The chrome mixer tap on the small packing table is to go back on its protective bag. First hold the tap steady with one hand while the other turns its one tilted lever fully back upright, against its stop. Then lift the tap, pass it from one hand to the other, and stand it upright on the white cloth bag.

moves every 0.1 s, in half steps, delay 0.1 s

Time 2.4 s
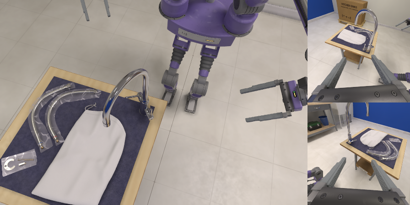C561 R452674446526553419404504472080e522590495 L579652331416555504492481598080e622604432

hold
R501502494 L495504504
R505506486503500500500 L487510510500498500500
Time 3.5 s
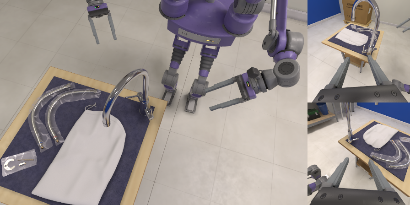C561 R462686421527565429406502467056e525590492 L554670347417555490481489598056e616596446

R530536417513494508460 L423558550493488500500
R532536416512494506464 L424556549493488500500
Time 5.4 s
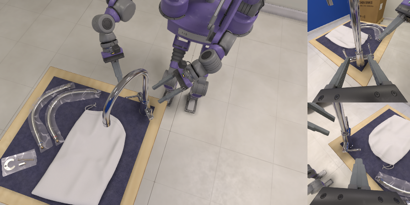C561 R478704382525580445409500459000e518596478 L512701366420553470465500594056e603599445

R508524484 L439542478
R507524482 L447536482
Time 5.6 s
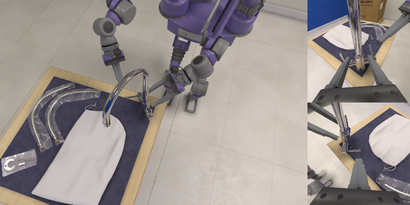C561 R479707380525580445409500459000e517597476 L505705364420553470465500594056e598603440

R507524482 L460526487
R508526484 L474518492500500500460
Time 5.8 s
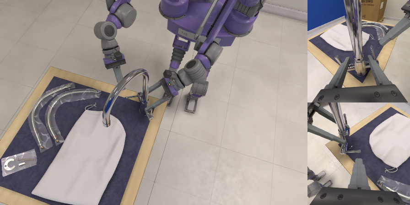C561 R480709378525580445409500459000e516599474 L500709362420553471465500594056e594607436

R508526484 L486508495500500500460
R508524484 L496504498500500500460
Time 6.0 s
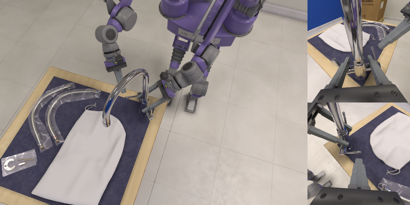C561 R481712376525580445409500459000e515600472 L497711361420553471465500594056e592609435

R507520482
R507516482 L500500500500500500460
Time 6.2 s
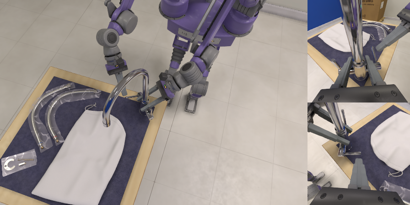C561 R482715374525580445409500459000e514602469 L497711361420553471465500594036e592609434

R511508484
R514494489
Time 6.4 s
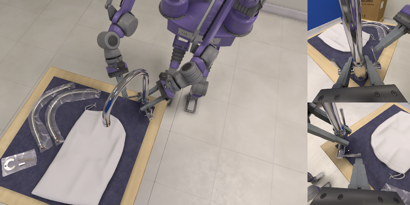C561 R483716372525580445409500459000e514603468 L497711361420553471465500594036e592609434

R518480494
R520472500
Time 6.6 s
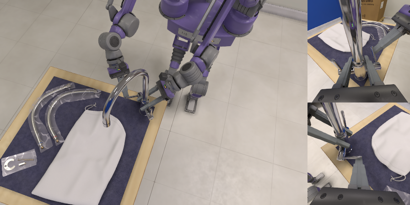C561 R484715372524580445409500459000e514602468 L497711361420553471465500594036e592609434

R528470504
R535474506
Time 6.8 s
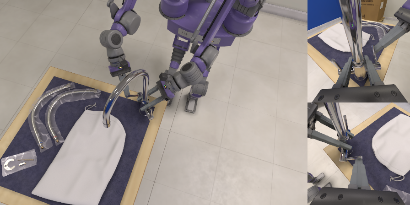C561 R485712372524580445409499459000e516601470 L497711361420553471465499594036e592609434

R538480507
R538486507
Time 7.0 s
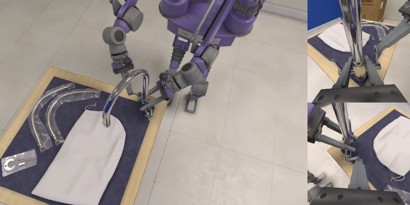C561 R488709374524580445409499459000e519599473 L497711361420553471465499594036e592609434

R532492506
R525496504
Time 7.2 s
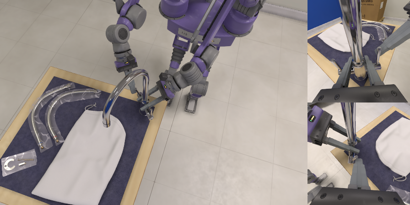C561 R492708375524580445409499459000e521597475 L497711361420553471465499594036e592609434

R517498502
R510500503
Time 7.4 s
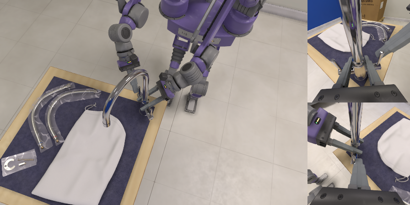C561 R494708375524580445409499459000e522596476 L497711361420553471466500594036e592609434

hold
R506500501502498499500
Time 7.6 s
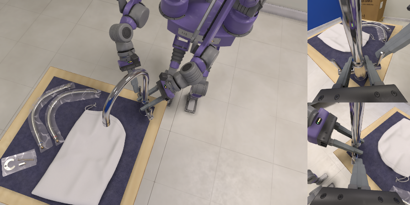C561 R494708375524580445409499459000e522596476 L497711361420553471466500594036e592609434

hold
hold
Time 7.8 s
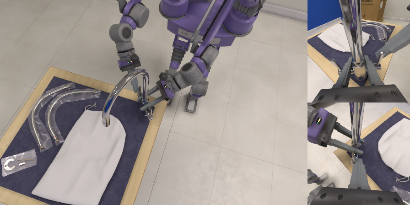C561 R494708375524580445409500459000e522596476 L497711361420553471466500594036e592609434

R501494504
R496486508 L500500497500498500512
R491470514
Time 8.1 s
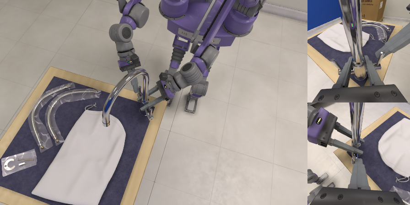C561 R494707375524580445409500459000e522596476 L497711361420553471466500594036e592609434

R484454519 L500498497
R486436521500496500500 L500488500
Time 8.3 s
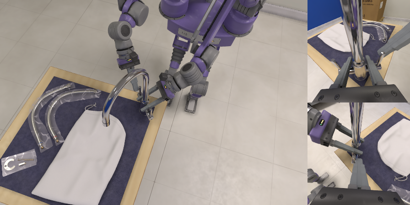C561 R493704377525580445409500459000e523595478 L497711361420553471466500594048e592609434

R494420522500494500540 L500478500
R505406516500492500540 L500462503498502501500
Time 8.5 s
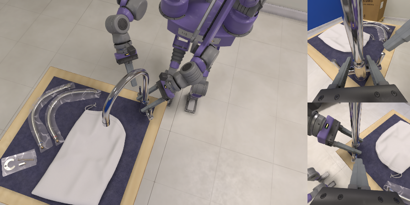C561 R492698379525580446409500458000e525593483 L497710361420553471465500594048e592609435

R513396508500492500540 L500450503500508503500
R514394495501492502540 L498448504501516504500
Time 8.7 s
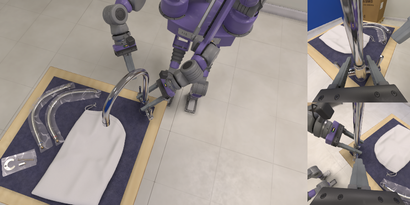C561 R492685381527580447411500454012e531590491 L497705361420552472467500594048e595606438

R514396482501492502529 L498452504500524507492
R511404474500492500500 L496456505498532511500
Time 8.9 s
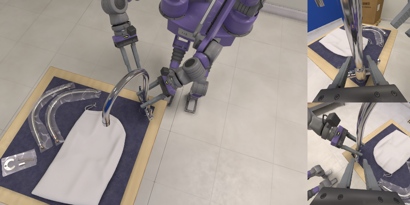C561 R494674380528581448412500452041e533589493 L497699362417551477473499596048e596605438

R511416474499494498500 L498460507498536511500
R507440480500496500500 L497464510498536511500
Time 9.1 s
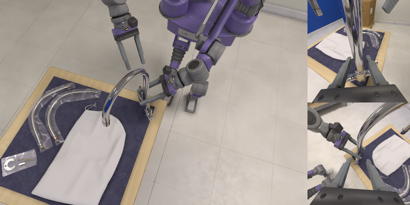C561 R495666378529581449413500450048e533589494 L497696362414549485482499598045e597605437

R505462486500498500500 L499466508498534511500
R502482493 L498474507499528508500
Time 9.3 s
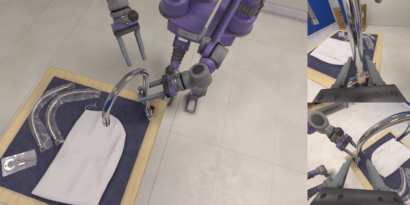C561 R496658376530581450414500449048e533589493 L496691363410544499498500600040e597607435

L498480504500520507500
L500488503
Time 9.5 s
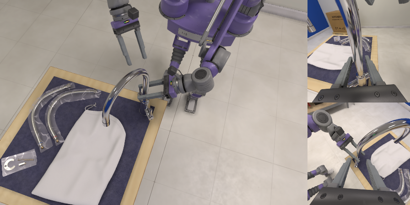C561 R496657375530581450414500448048e533589493 L496689364410542506506500600040e597607434

L501496502501504502500
L501500502500502500500
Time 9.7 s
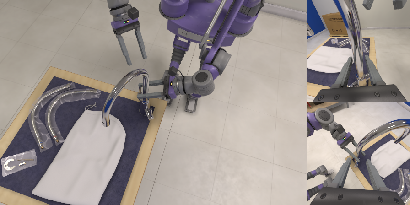C561 R496657375530581450414500448048e533589493 L496687364409541509510500599040e597608433

hold
hold
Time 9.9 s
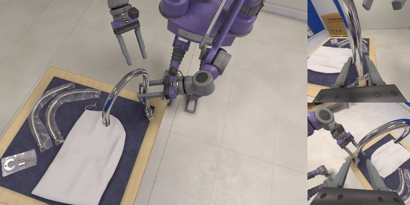C561 R496657375530581450414500448048e533589493 L496687364409541510511500599040e597608433

L500500500500500500460
hold
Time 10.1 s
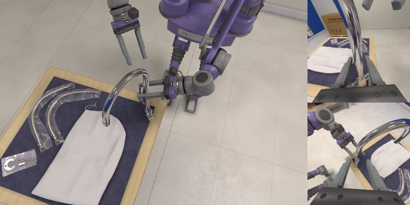C561 R496657375530581450414500448048e533589493 L496687364409541510511500599040e597608433

hold
hold
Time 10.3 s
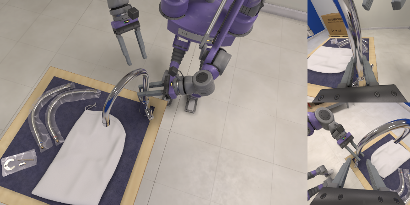C561 R496657375530581450414500448048e533589493 L496687364409541510511500599023e597608433

hold
R500494500 L500494500
R500486500 L500486500
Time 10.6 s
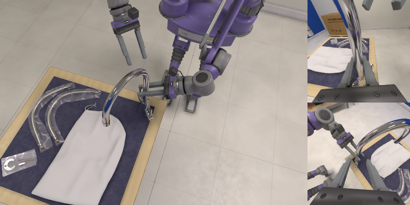C561 R496657375530581450414500448048e533589493 L496687364409541510511500599022e597608433

R500472500 L500468500
R501456502 L501448502
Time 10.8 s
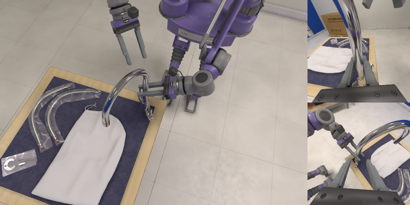C561 R496655375530581450414500448048e533589493 L496687364410541511511499599022e597608433

R502444503 L502432503
R501442502 L501430502
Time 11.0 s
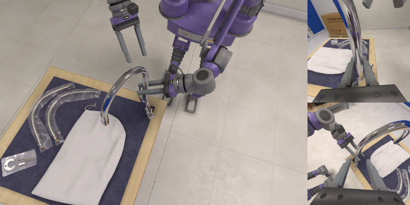C561 R496651375530581450414500448048e533589494 L496682364410542511511499599022e598606435

R500452500 L501446502
R500468500 L503464500
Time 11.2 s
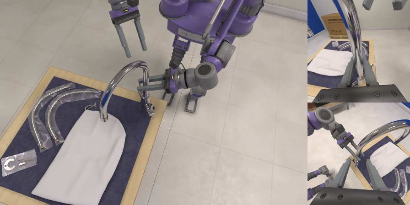C561 R496643375530581450414500448048e533589494 L496674364410542511511499599022e600603438

R501486502 L503480500
R501496502
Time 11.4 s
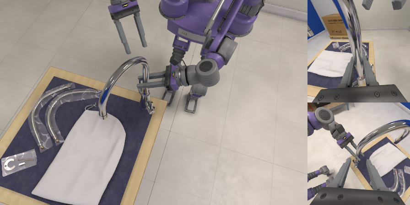C561 R496641375530581450414500448048e533589494 L496671364410541511511499599022e601603439

L501494502
hold
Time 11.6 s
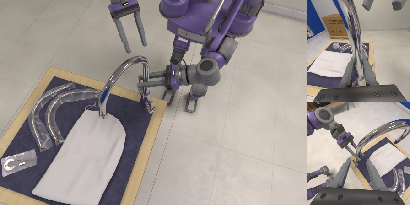C561 R496640375530581450414500448048e533589494 L496671364409541511511499599022e601603439

hold
R504506495
R510514487
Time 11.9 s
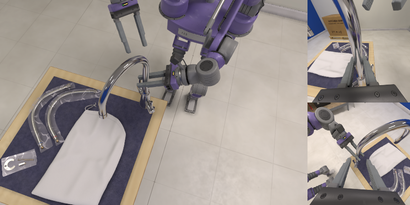C561 R496640375530581450414500448048e533589494 L496671364409541511511499599022e601603439

R518528474
R524540462500498500500 L503494500497500502500
